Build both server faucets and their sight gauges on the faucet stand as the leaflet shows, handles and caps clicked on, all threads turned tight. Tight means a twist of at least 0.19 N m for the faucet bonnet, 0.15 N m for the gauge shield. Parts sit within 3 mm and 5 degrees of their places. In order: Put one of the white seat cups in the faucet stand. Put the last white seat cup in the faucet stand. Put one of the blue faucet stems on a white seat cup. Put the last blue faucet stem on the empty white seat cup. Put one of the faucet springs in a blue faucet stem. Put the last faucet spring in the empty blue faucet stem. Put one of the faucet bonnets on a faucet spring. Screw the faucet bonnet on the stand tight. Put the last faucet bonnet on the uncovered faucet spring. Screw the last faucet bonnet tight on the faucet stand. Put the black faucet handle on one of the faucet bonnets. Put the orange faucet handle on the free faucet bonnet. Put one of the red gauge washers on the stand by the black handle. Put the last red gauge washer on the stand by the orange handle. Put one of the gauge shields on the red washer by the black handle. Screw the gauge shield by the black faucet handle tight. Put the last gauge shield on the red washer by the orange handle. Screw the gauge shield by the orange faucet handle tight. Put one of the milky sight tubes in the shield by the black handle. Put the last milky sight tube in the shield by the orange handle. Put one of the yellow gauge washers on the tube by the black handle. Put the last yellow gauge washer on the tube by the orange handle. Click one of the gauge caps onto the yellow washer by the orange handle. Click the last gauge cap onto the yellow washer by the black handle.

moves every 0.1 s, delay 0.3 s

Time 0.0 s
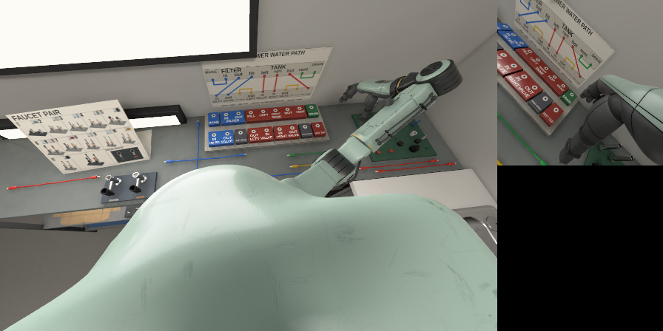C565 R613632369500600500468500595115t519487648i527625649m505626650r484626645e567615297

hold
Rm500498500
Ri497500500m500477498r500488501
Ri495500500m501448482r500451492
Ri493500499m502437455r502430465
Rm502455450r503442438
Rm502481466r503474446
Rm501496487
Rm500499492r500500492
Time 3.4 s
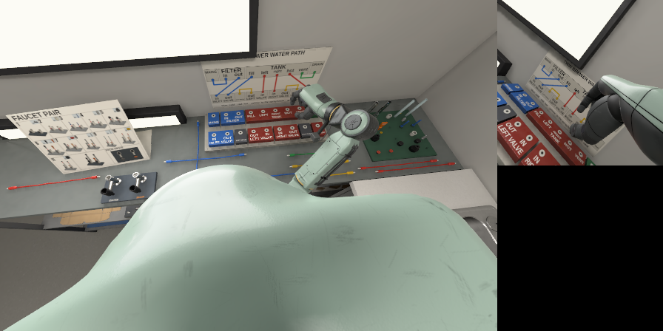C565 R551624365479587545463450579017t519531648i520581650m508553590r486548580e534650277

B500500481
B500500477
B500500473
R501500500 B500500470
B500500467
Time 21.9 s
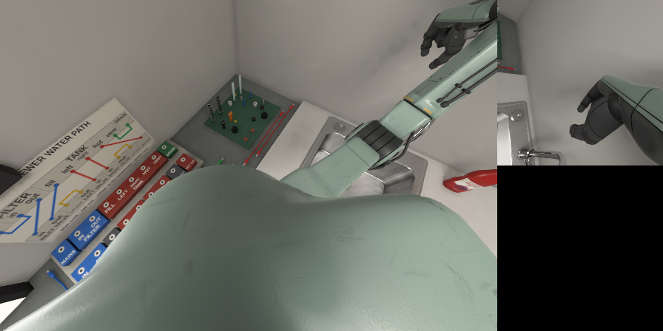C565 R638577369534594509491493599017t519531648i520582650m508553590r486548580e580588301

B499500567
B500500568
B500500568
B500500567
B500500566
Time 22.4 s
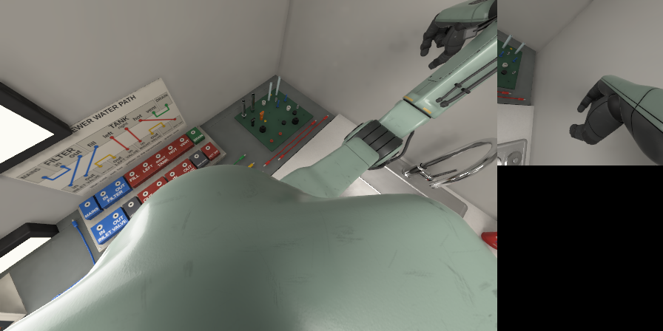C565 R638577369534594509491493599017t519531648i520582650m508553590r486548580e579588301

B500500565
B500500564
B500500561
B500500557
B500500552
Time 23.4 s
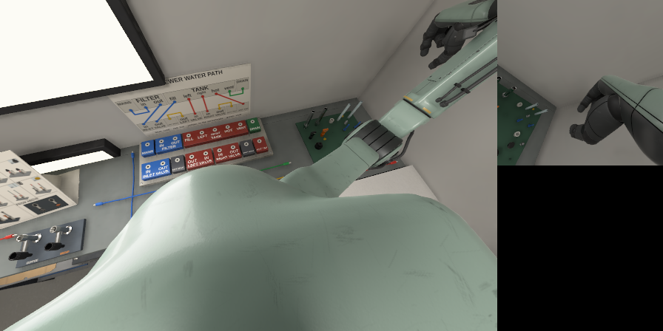C565 R638577369534594509491493599017t519531648i520582650m508553590r486548580e580588301

R501500499 B500500520
B500500515
R501499498 B500500508
hold
hold
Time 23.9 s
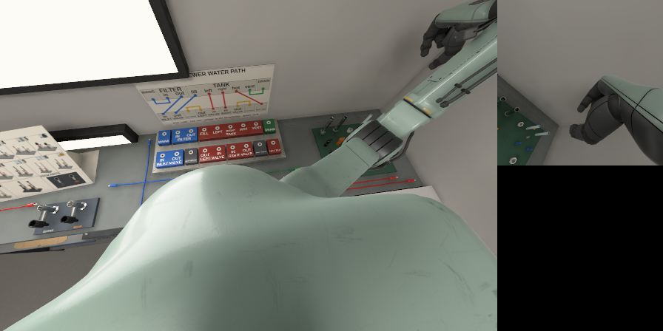C566 R638577369534594509491493599017t519531648i520582650m508553590r486548580e580588301

R500500500
hold
hold
hold
R500504500e500505500
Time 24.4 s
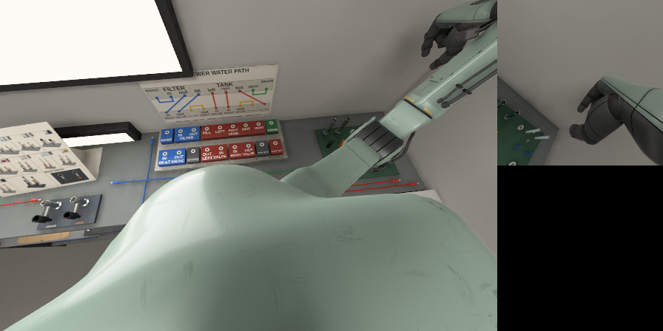C565 R638577368534594509491493599017t519531648i520582650m508553590r486548580e580588301

R500512500e500512500
R500519500e500519500
R500520500e500521500
R500517500e500518500
R499509500
R499502499
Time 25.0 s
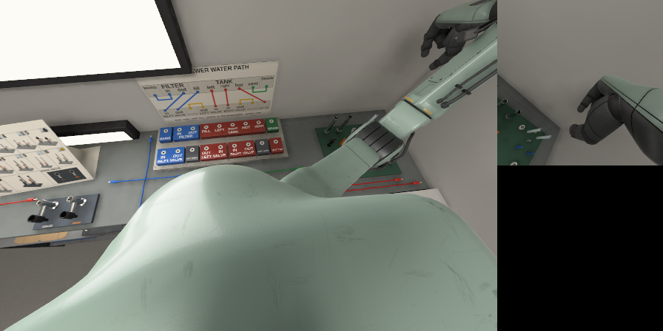C565 R638577369534594509491493599017t519531648i520582650m508553590r486548580e580588301

hold
hold
hold
R501513502
R502527504
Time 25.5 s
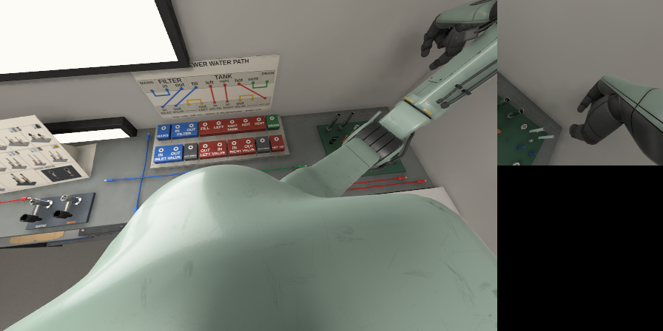C565 R638577368534594509491493599017t519531648i520582650m508553590r486548580e580588301

R504539506
R504547507
R505556508
R505561509
R505563510
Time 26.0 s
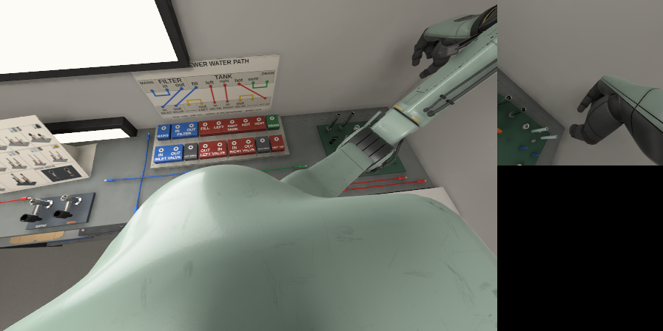C565 R639587370534594509491493599017t519531648i520582650m508553590r486548580e578595300

R506563510
R506564509
R505563508
R505559508
R505554508
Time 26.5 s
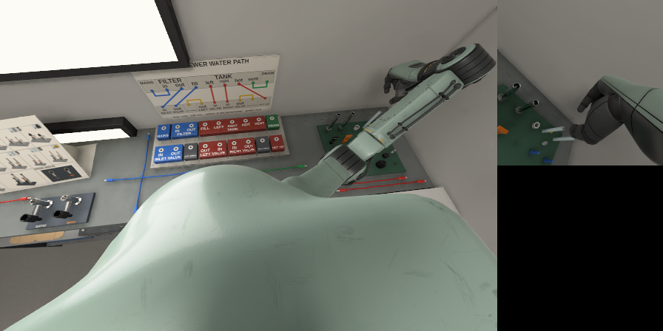C565 R642621375533594509491494599017t519531648i520582650m508553590r486548580e571611297

R504548507
R504542506
R503536505
R502531504
R501525502
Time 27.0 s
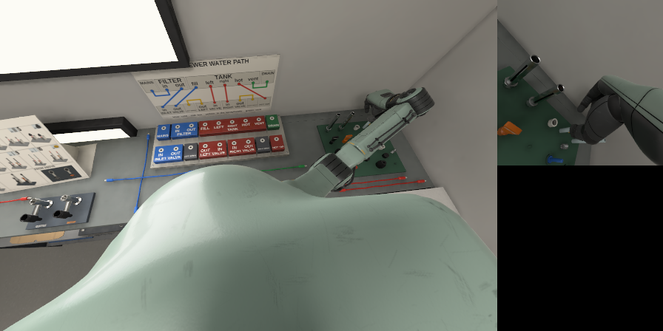C565 R645652379533594509491494599017t519531648i520582650m508553590r486548580e566618295

R500519501
R500510500
R500502500
hold
hold
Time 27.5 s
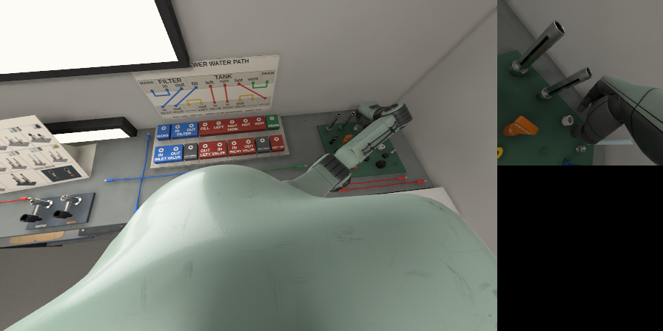C565 R646669381533594509491493599017t519531648i520582650m508553590r486548580e566619295

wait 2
R501504500500499500500
R502509501
R502511501
R501510501
R500507500
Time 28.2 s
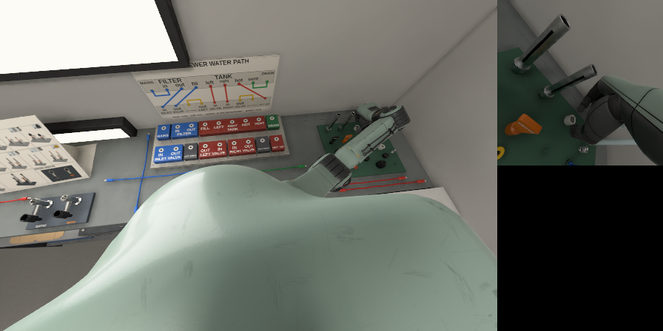C565 R647671381534594510490493599017t519531648i520582650m508553590r486548580e566619295

R500505500
hold
R500501500
Rt500502500i500499500
Rt500505500i500496500
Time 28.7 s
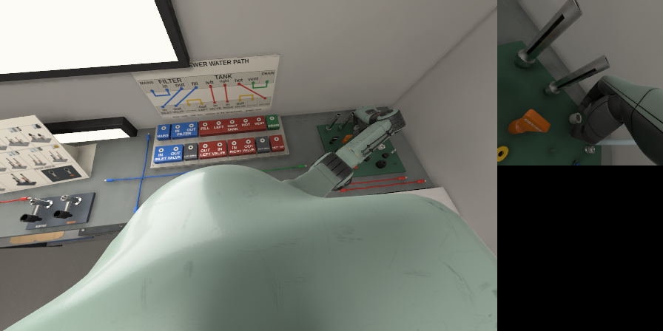C565 R647675382533594510490493599017t519531648i520582650m508553590r486548580e567618295

Ri500496500
Rt500504500i500495500
Rt500503500i500495500
Rt500503500i500495500
Rt500503500i500495500
Rt500501499i500498499
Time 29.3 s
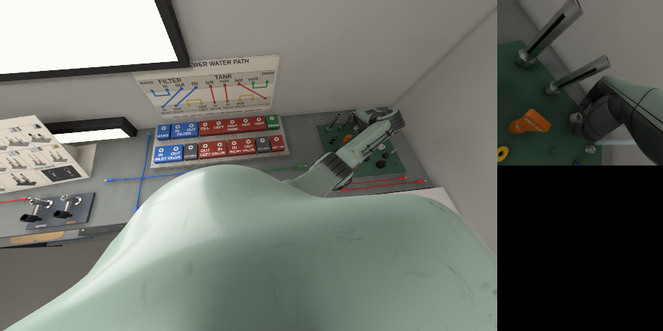C565 R647675382534594510490493599011t519535648i520578650m508553590r486548580e567618295

Rt501505498i501495498m500500498r500500498
Rt501509497i501491497m500499496r500500496
Rt501510498
Rt501509498m500500496r500500496
Rm500500496r500500497
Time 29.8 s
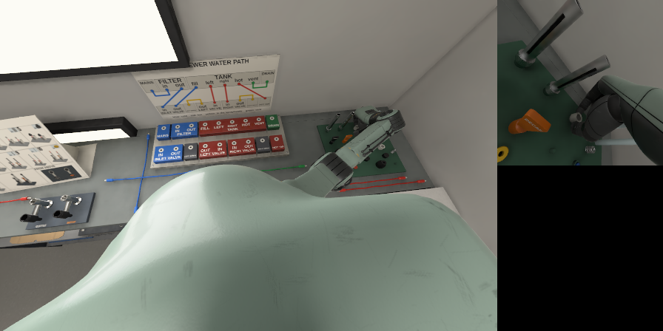C565 R647675382534594510490493599007t519537648i521574650m508553589r486548579e567618295

Ri501492498m500500496r500500497
Rm500500496r500501497
R500497500
R499486499502500500500t501509498m500500496r500501497
R498472499504500501500
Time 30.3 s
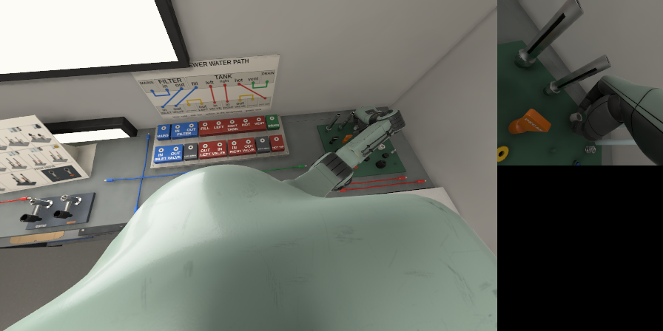C565 R647675382534594510490493599004t519538648i521572650m508552583r487548573e567618295

R496458498507500501500m500501497r500501497
R493448497509500501500
R485449496508500501500
R478453496508500501500i501492498m500501499r500502499
R473456497508499502500
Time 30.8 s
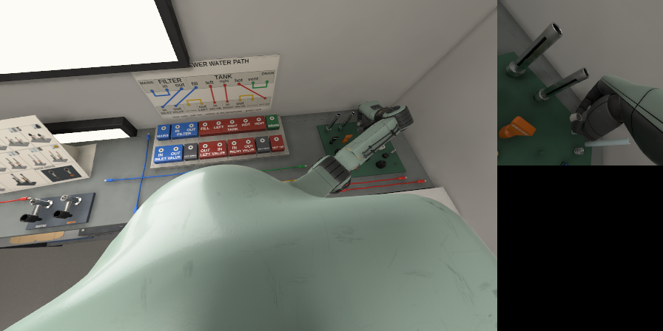C565 R646664382533593516490487599004t519539648i521572650m508553578r486550569e565621293

R462460496506495502500
R449464494505490502500
R436470493503487501500
R426479492501485501500
R419488492500484501500
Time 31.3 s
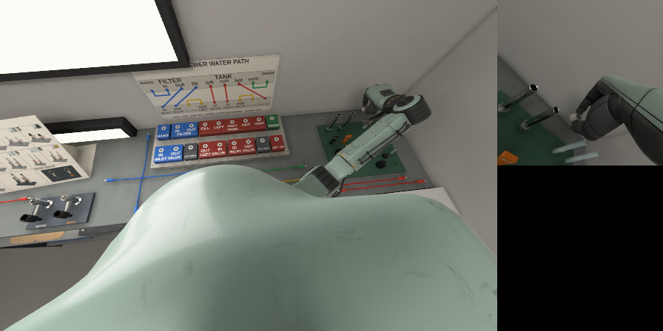C565 R633638380531590530488472595004t519539648i521572650m508554576r486552567e560629288

R416494492500484501500
R416497492499485502500
R416498491499486502500
R416498490499486501500
R416499489499486501500
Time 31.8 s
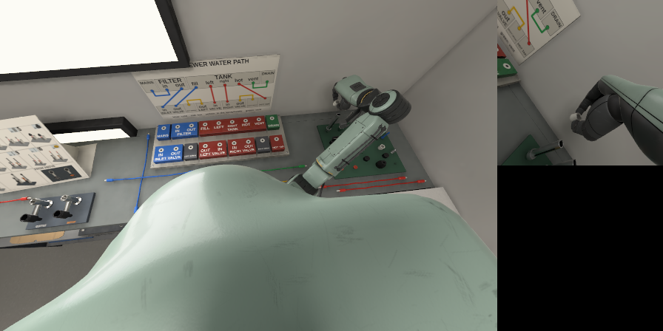C565 R592627376522589541463469588004t519539648i521572650m508554576r486552567e546641285

R416498488499486502500
R416498486500486502500
R417499485500485501500
R417499483499483501500
R418499482499482501500
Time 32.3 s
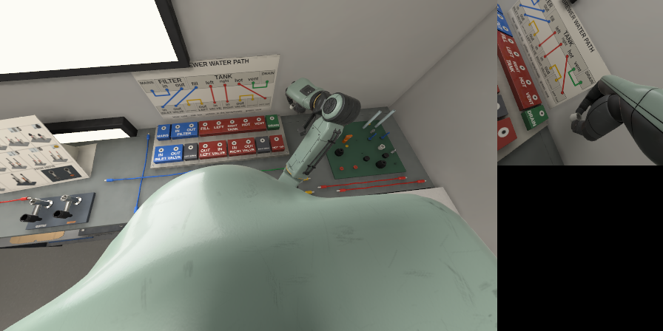C565 R546626371511589544443470576004t519539648i521572650m508554576r486552567e528649283

R419499481500481501500
R420499479500481502500
R421500478499481502500
R423500478499481501500
R425500477500482501500
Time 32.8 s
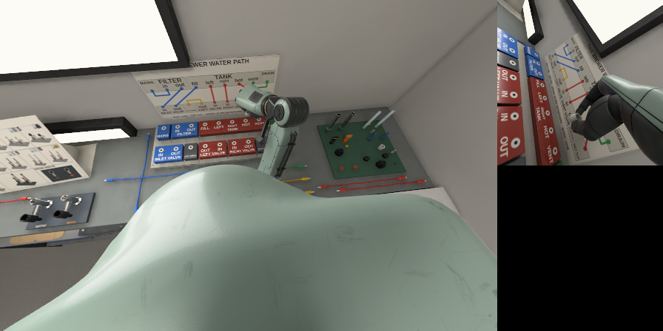C565 R500625362498589545422470556004t519539648i521572650m508554576r486552567e512654280

R436501479500484502500
R464501488
R489500497499497501500
hold
R501500501500499501500
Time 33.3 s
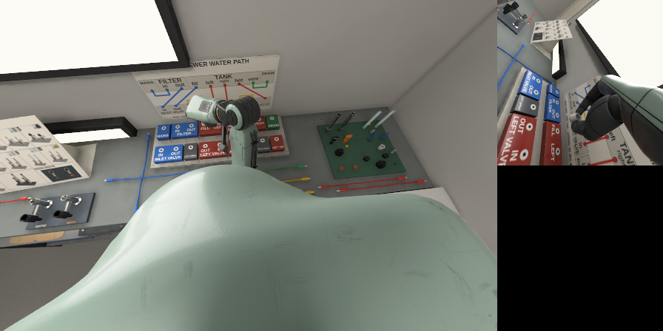C565 R459625350484589542409470528004t519539648i521572650m508554576r486552567e499655279

Rt502508498
hold
hold
R471501490500493501500
R442502479500487500500
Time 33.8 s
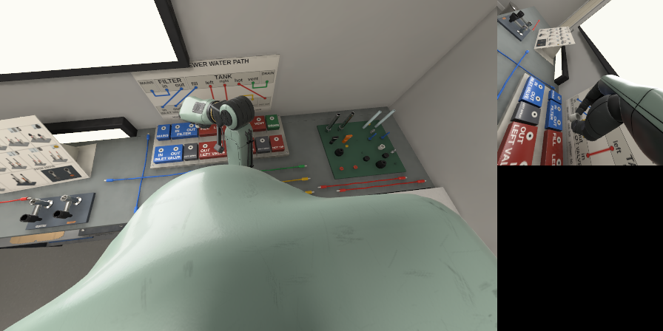C565 R457625349482589541408469526004t520539648i521572650m508554576r486552567e498655279

R431504474500484500500
R430505473500484500500
R432505472500484500500
R434506471500485501500
R434507471500485500500
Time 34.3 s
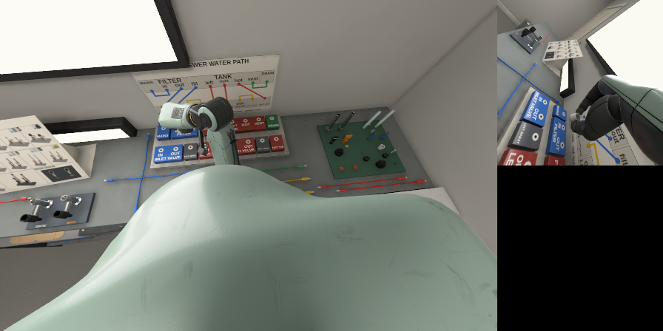C565 R436626342475589537405469511004t520539648i521572650m508554576r486552567e491655278

R433508470501486499500
R432509469502488498500
R429510466502488497500
R426512463502487497500
R425513461502487497500
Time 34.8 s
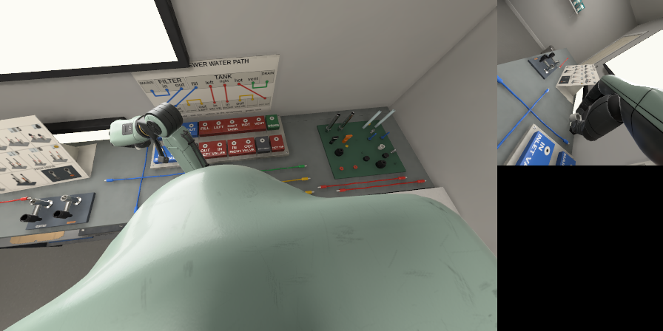C565 R399630327468590530405472485004t520539648i521572650m508554576r486552567e476653277

R426515461502487497500
R427515461502488498500
R429515461502488498500
R435514463502489498500
R440513466502490498500
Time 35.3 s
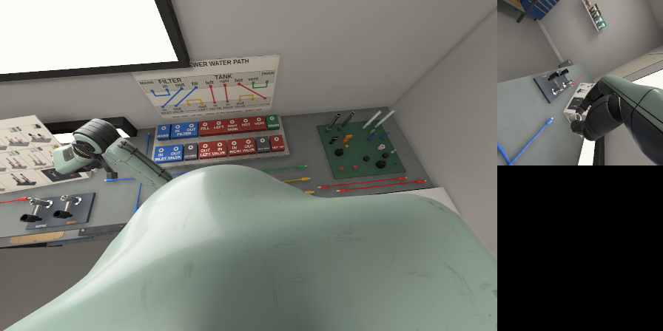C565 R359637307469592526409480462004t520539648i521572650m508554576r486552567e456647274

R444513469501490498500
R449511471501491499500
R454510473501492499500
R458509476501493499500
R462508479501493500500
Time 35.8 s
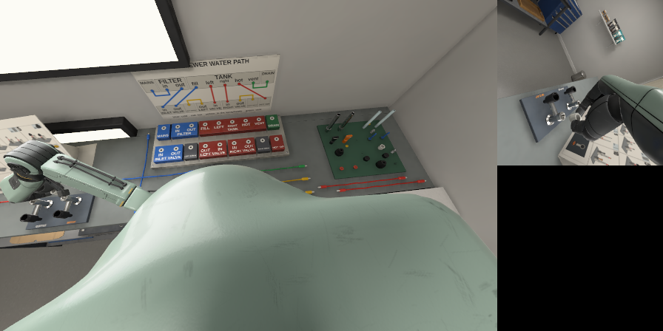C565 R324645289471593522418488444004t520539648i521572650m508554576r486552567e435634270

R466507481501494500500
R469507483501495499500
R473506485501495499500
R480509491501496500500
R487512496
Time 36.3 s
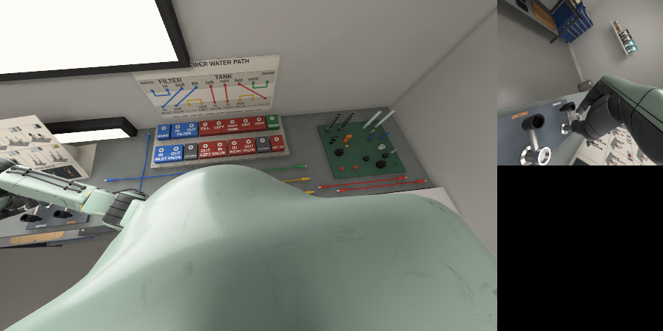C565 R302650276471594520426491434004t520539648i521572650m508554576r486552567e419618267

R493510500
hold
hold
hold
R495500494
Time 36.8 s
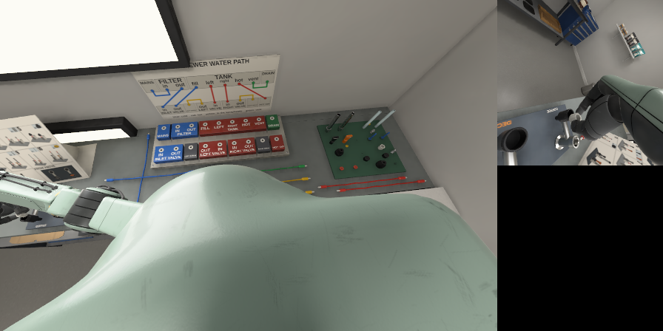C565 R292656272472594520429493430004t520539648i521572650m508554576r486552567e410604266

R491500490501501500500
R493499492
hold
hold
hold
